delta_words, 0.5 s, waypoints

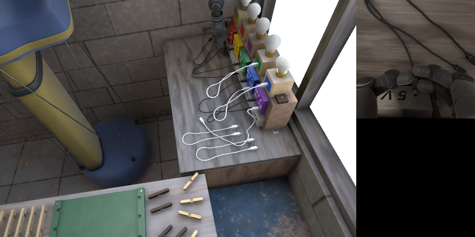R 149 867 1106, 10 100 2, -10 -1 100, 3, tips 0 -16 158, 15 4 159, -15 14 159. Camera 1683, -8 81 58, 100 10 0

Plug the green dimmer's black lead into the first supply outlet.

R right 12 up 1 away 2 tipaway 0 close 3t500517489i500487492m500486493
